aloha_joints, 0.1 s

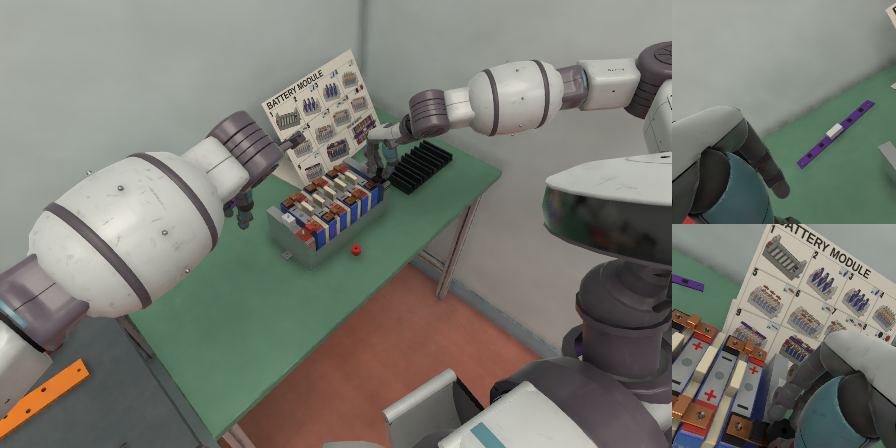R joints 127 51 -107 113 57 -61 69, 753 -168 155, 0 0 -100, 100 7 0, 16, tips 21 39 153, 35 74 155, 9 76 154. L joints 146 63 -107 128 68 -86 87, 640 259 309, 1 0 -100, -93 -36 0, 11, tips 22 -36 153, 23 -81 155, 9 -54 93. Torso joints 435. Base. Camera 101 331 850, 58 -32 -75, -50 -87 -2
[2.554, 1.092, -1.869, 2.242, 1.195, -1.494, 1.511, 0.09, 0.022, -0.036, 0.153, 0.023, -0.081, 0.155, 0.009, -0.054, 0.093, 2.218, 0.886, -1.869, 1.971, 0.999, -1.071, 1.208, 0.13, 0.021, 0.039, 0.153, 0.035, 0.074, 0.155, 0.009, 0.076, 0.154, 0.435, 0.000, 0.000, 0.000]

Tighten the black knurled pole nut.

[2.543, 1.093, -1.875, 2.244, 1.187, -1.487, 1.515, 0.10, 0.022, -0.036, 0.154, 0.023, -0.080, 0.155, 0.009, -0.054, 0.093, 2.184, 0.786, -1.841, 1.959, 0.949, -1.395, 1.659, 0.01, 0.024, 0.059, 0.146, 0.032, 0.062, 0.151, 0.008, 0.066, 0.150, 0.440, 0.000, 0.000, 0.000]
